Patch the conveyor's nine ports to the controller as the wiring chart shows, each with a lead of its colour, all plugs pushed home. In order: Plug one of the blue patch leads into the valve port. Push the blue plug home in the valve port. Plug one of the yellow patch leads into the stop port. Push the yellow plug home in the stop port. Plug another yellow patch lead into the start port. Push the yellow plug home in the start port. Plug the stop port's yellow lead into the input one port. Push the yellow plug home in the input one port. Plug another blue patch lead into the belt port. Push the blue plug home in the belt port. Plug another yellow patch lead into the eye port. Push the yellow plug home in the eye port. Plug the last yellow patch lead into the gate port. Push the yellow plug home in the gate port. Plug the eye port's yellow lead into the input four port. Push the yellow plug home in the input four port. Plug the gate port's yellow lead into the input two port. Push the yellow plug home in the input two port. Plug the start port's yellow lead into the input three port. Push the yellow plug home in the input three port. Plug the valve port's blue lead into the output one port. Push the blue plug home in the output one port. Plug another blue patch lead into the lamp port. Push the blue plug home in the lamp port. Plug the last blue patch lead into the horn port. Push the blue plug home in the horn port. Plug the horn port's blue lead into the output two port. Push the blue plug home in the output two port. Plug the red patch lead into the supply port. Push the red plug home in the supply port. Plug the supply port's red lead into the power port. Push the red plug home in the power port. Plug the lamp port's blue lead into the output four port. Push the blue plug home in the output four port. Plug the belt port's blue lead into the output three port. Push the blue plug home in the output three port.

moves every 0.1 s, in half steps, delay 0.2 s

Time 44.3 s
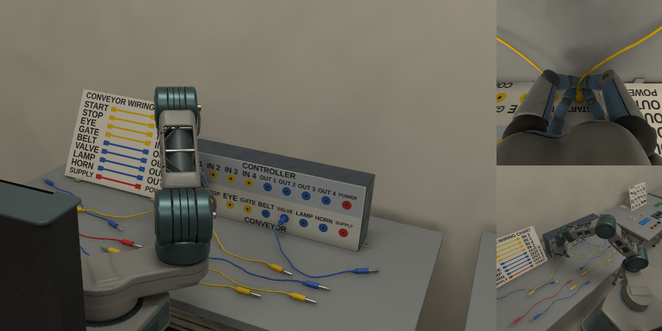C523 R462699641512596526465479591014t500488655i512500654m500520659r480500658e461602561

R476450421498502501500t500495501i509500502m500505500r495500501
R497458425496516502500m500502500r498500500
R523474432494530502500i501500500
R551488435493544505500
R569496436492554506500i499500500e529492466
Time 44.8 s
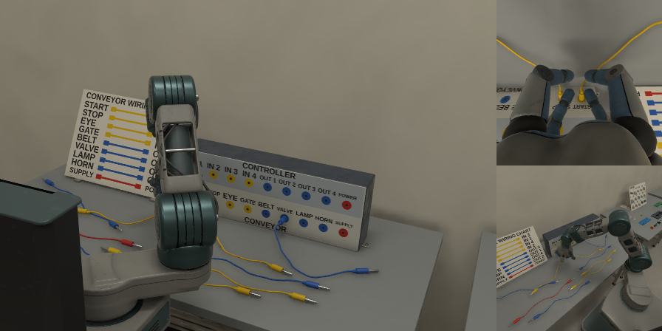C523 R458690625513596526469479593034t500474658i527500657m500527658r473500658e461592546

R586500431490564508500e535496470
R596504429490570508500e540498472
R602506427491574510500e544496466
R602508427494574511500r501500500
R603506426497572512500
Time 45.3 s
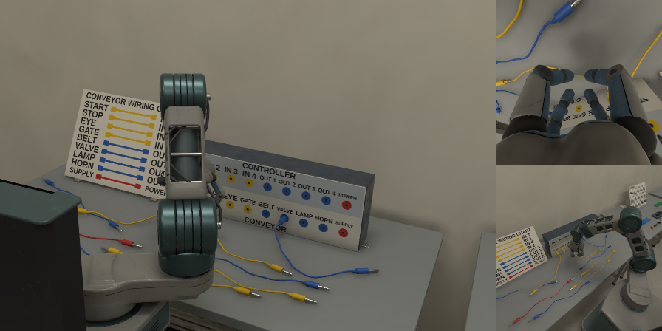C523 R477688606517598512520485597034t500474658i527500657m500527658r473500657e468589536

R602504427498572512500
R601504425498572512500
R599506426501572513500
R595506432503568512500
R587504438504560509500
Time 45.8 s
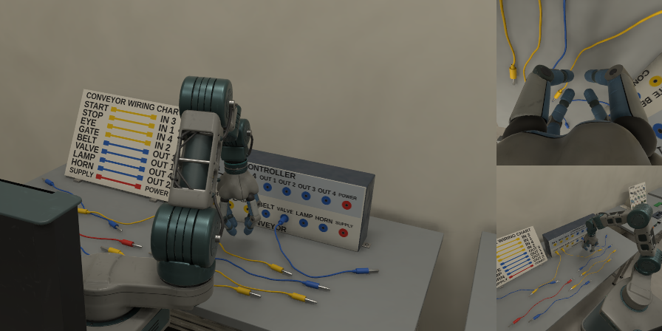C523 R503690586509600499577493563034t500474658i527500657m500527658r474500657e481588527

R572504448503550507500
R556504457502540506500e529510471
R533502475502524504500
R511500491
hold
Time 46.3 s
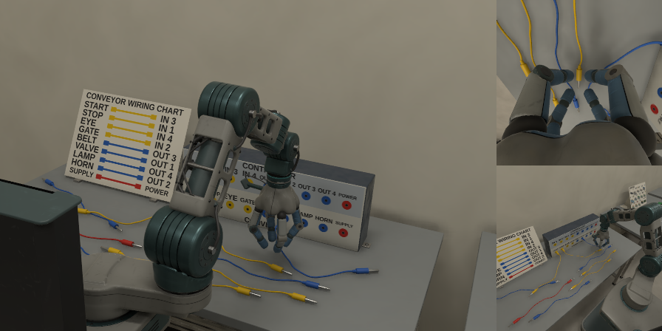C523 R524691571500600499599500516034t500474658i527500657m500527658r474500657e492589518

hold
R485526511
R473554522499496498500
R471564523
R480556515502498499500
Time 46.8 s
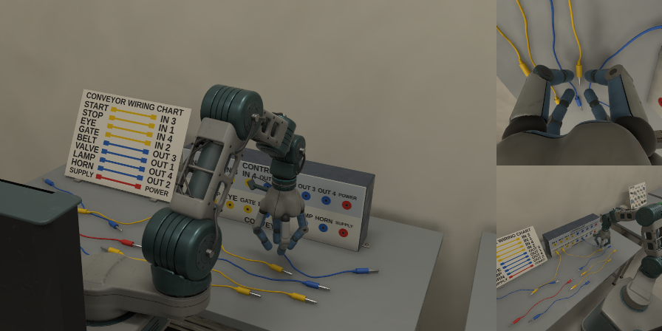C523 R524693570500600500599500512034t500474658i526500657m500527658r474500657e493590518

R490544506
R494532502
R498516501
hold
hold
